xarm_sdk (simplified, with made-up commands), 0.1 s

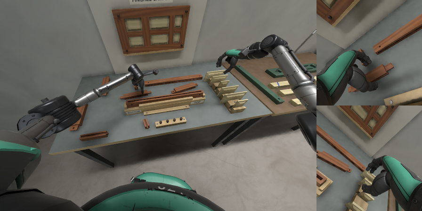R 724 -253 974, 15 10 -98, 85 49 18, 42, tips 15 18 124, 24 75 126, 6 75 125, -10 40 66, -21 39 60. L 641 227 830, 1 0 -100, -91 -42 -1, 60, tips 15 -9 124, 23 -84 125, 7 -84 125, -10 -40 66, -21 -39 60. Base. Head 10 46. Camera 121 14 1319, 62 12 -78, 17 -99 -2
right.set_servo_cartesian([723.9, -252.8, 974.2, 169.4, -0.7, 120.2])
right.set_gripper_position(372)
right.move_thumb(14.8, 18.3, 124.3)
right.move_index(23.6, 75.2, 125.5)
right.move_middle(6.4, 75.3, 125.1)
right.move_ring(-9.8, 40.0, 66.2)
right.move_little(-21.2, 38.7, 59.6)
left.set_servo_cartesian([640.7, 227.3, 829.6, -179.6, -0.4, -65.5])
left.set_gripper_position(530)
left.move_thumb(14.8, -9.4, 124.4)
left.move_index(23.4, -84.3, 125.3)
left.move_middle(6.8, -84.2, 125.4)
left.move_ring(-10.0, -40.4, 66.0)
left.move_little(-21.4, -38.9, 59.8)
base.move(0.0, 0.0, 0.0)
head.move(9.8, 45.6)

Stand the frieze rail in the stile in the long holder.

right.set_servo_cartesian([723.8, -252.7, 974.2, 169.4, -0.7, 120.2])
right.move_thumb(14.7, 18.4, 124.3)
right.move_index(23.6, 75.3, 125.5)
right.move_middle(6.4, 75.1, 125.0)
right.move_ring(-9.9, 40.1, 65.7)
right.move_little(-20.9, 38.7, 59.6)
left.set_servo_cartesian([630.7, 260.5, 829.1, -179.7, -0.5, -65.5])
left.set_gripper_position(529)
left.move_thumb(14.8, -10.1, 124.3)
left.move_index(23.9, -83.8, 125.3)
left.move_middle(6.7, -83.6, 125.4)
left.move_little(-21.4, -38.9, 59.7)
